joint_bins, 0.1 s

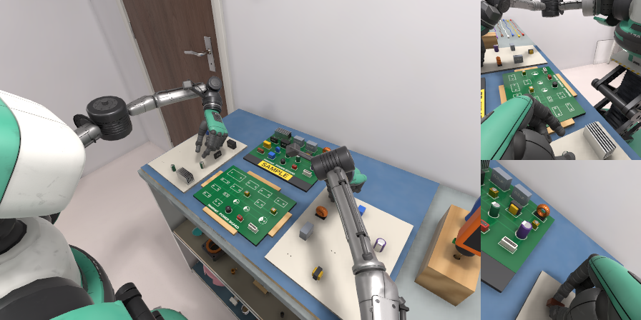R joints 92 47 -73 91 55 -70 46, 672 -199 39, 0 0 -100, 100 0 0, 0, tips 14 37 125, 16 55 126, 7 45 63, -10 43 55, -22 42 51. L joints 109 26 -102 40 145 -114 -65, 539 195 87, -64 9 -76, 16 99 -2, 12, tips 15 -27 124, 15 -67 125, 7 -43 74, -10 -40 66, -22 -40 59. Torso joints 126. Base. Camera 219 -349 551, 51 57 -64, 69 -72 -10

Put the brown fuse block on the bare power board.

129 128 129 128 129 126 127 0 128 128 128 128 128 128 128 128 128 128 128 128 128 128 128 130 129 129 127 126 131 126 38 128 128 128 128 128 128 128 128 128 128 128 128 128 128 128 128 128 128 128
